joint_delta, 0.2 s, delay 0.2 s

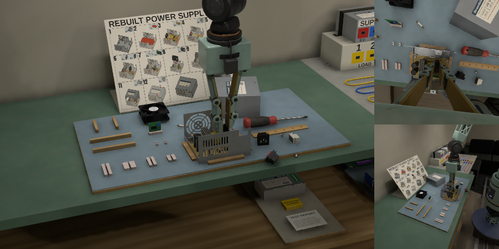R joints -12 27 129 0 23 39, 584 115 81, 0 0 -100, -47 -88 -1, 15. Torso joints 66. Base. Camera -385 1157 816, 65 -61 -46, -69 -72 -3

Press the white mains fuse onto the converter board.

R499499499498503503515
